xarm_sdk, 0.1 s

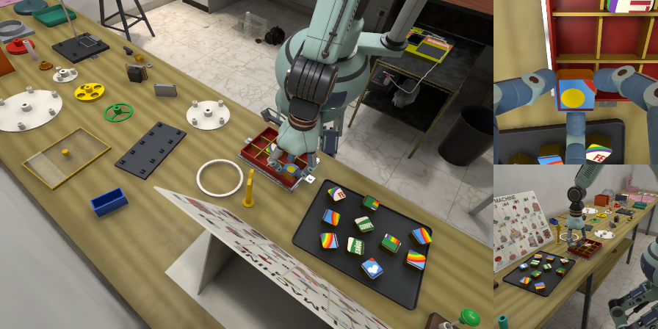R 391 -116 54, 0 0 -100, -44 90 0, 35, tips 0 -26 146, 22 12 146, -22 13 146. Base. Camera 850 -203 609, -63 -3 -78, -10 99 4
arm.set_servo_cartesian([391.2, -116.1, 54.3, 179.9, 0.2, -154.0])
arm.set_gripper_position(211)
arm.move_thumb(0.0, -26.5, 146.1)
arm.move_index(22.0, 12.1, 146.2)
arm.move_middle(-21.9, 12.8, 146.1)
base.move(0.0, 0.0, 0.0)

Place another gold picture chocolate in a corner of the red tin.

arm.set_servo_cartesian([391.1, -116.0, 48.3, 179.9, 0.2, -154.0])
arm.set_gripper_position(122)
arm.move_thumb(0.0, -21.1, 144.3)
arm.move_index(14.7, 7.6, 143.2)
arm.move_middle(-15.0, 8.3, 143.2)
base.move(-0.1, -0.1, 0.0)
